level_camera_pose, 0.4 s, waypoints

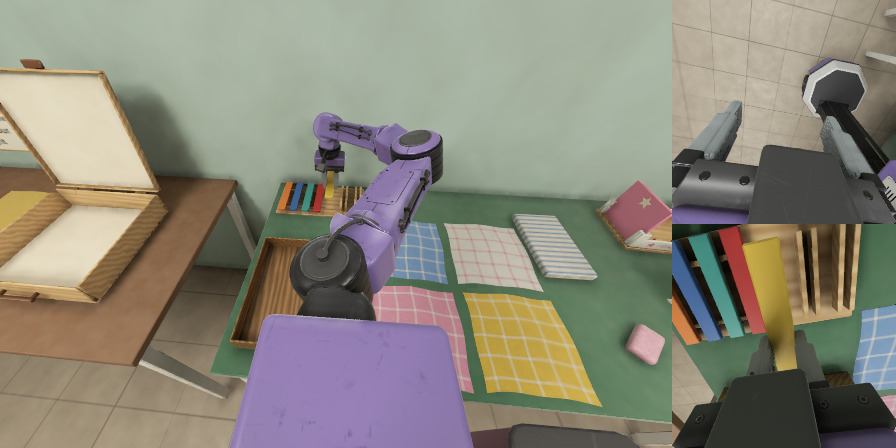R -20 555 689, 0 100 1, 100 0 -8, 27. L -253 337 -533, 0 100 0, 7 0 100, 94. Base. Head -86 48. Camera 688, 0 74 67, 100 0 0
R495639422500600501600500492027 L437584117500600500507500600094 B500500500 E500500

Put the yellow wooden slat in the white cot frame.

R496621412500600500600500493022
